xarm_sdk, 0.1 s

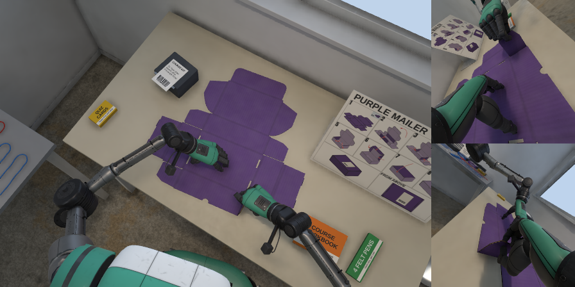R 394 -93 52, 14 31 -94, 36 87 35, 0, tips 16 36 105, 19 51 106, 6 45 65, -10 40 59, -21 40 54. L 494 54 15, 2 -1 -100, -6 100 -1, 91, tips 13 7 124, 21 -96 127, 4 -103 124, -12 -101 122, -28 -101 104. Base. Camera 149 -84 1197, 34 11 -93, 27 -96 -1
right.set_servo_cartesian([394.2, -93.0, 52.4, 159.8, 0.5, 157.0])
right.set_gripper_position(0)
right.move_thumb(15.8, 35.8, 105.2)
right.move_index(19.4, 51.2, 106.4)
right.move_middle(6.3, 44.8, 64.6)
right.move_ring(-9.6, 39.9, 59.1)
right.move_little(-21.2, 40.1, 53.6)
left.set_servo_cartesian([494.0, 54.5, 15.3, -179.2, 1.1, -176.5])
left.set_gripper_position(806)
left.move_thumb(13.5, 6.7, 124.3)
left.move_index(20.6, -95.8, 127.0)
left.move_middle(3.5, -102.9, 124.2)
left.move_ring(-12.5, -100.7, 121.7)
left.move_little(-28.1, -100.9, 104.2)
base.move(0.0, 0.0, 0.0)

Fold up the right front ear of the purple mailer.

right.set_servo_cartesian([401.4, -93.6, 50.1, 159.8, 0.5, 157.0])
right.move_thumb(19.2, 49.8, 98.1)
right.move_index(22.1, 38.9, 98.9)
right.move_middle(6.3, 44.7, 63.5)
right.move_ring(-9.6, 40.5, 57.9)
right.move_little(-20.8, 40.2, 52.5)
left.set_servo_cartesian([493.5, 58.0, -0.4, -179.9, 0.4, -176.5])
left.set_gripper_position(671)
left.move_thumb(15.3, -3.2, 126.2)
left.move_index(20.5, -95.5, 126.1)
left.move_middle(3.7, -98.0, 125.3)
left.move_ring(-12.4, -100.9, 121.6)
left.move_little(-28.2, -101.1, 104.5)
base.move(0.1, 0.0, 0.0)
